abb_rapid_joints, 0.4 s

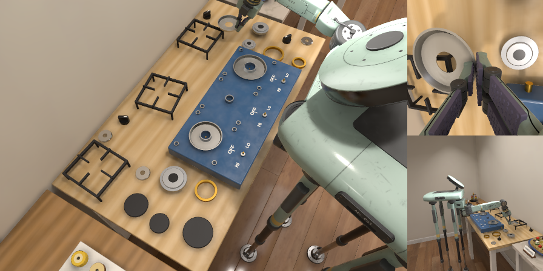R joints 78 110 -85 86 -69 80 85, 757 -274 102, 27 7 -96, -93 -25 -28, 3. Torso joints 603. Base. Camera 59 518 983, 38 -32 -87, -65 -76 0
MoveAbsJ [77.6,110.1,-84.9,86.0,-69.3,79.9,85.4], vmax, fine, tool0;
g_MoveTo 2.6;
Set_torso [602.6];
Set_base [0.0,0.0,0.0];

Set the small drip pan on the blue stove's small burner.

MoveAbsJ [88.3,109.1,-75.2,106.7,-63.8,82.3,78.2], vmax, fine, tool0;
g_MoveTo 0.0;
Set_base [-0.1,-0.1,0.0];
